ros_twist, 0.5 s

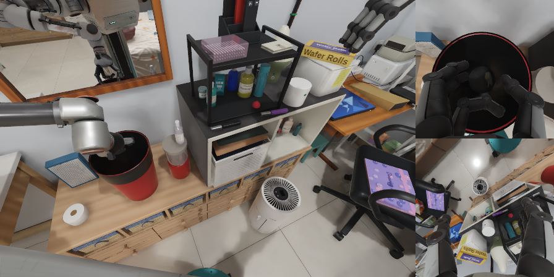R 502 -287 718, 0 0 -100, 0 100 0, 126, tips 0 -75 145, 23 74 147, 0 74 147, -23 74 147. L 493 402 323, 51 29 -81, 50 -86 0, 59, tips 0 39 145, 23 -37 147, 0 -37 146, -23 22 97. Base. Head 7 48. Camera 128 10 827, 66 8 -74, 12 -99 0

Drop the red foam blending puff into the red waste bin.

right_twist: {linear: {x: 0.000, y: 0.000, z: 0.000}, angular: {x: 0.00, y: 0.00, z: 0.00}}
right_gripper: {position: 0.126}
right_thumb: {thumb_x: 0.000, thumb_y: 0.000, thumb_z: 0.000}
right_index: {index_x: 0.000, index_y: 0.000, index_z: 0.000}
right_middle: {middle_x: 0.000, middle_y: 0.000, middle_z: 0.000}
right_ring: {ring_x: 0.000, ring_y: 0.000, ring_z: 0.000}
left_twist: {linear: {x: -0.003, y: -0.032, z: 0.018}, angular: {x: 0.00, y: 0.00, z: 0.00}}
left_gripper: {position: 0.060}
left_thumb: {thumb_x: 0.000, thumb_y: 0.000, thumb_z: 0.000}
left_index: {index_x: 0.000, index_y: 0.000, index_z: 0.000}
left_middle: {middle_x: 0.000, middle_y: 0.000, middle_z: 0.000}
left_ring: {ring_x: 0.000, ring_y: 0.000, ring_z: 0.000}
cmd_vel: {linear: {x: 0.000, y: 0.000}, angular: {z: 0.000}}
head: {pan: 0.00, tilt: 0.00}
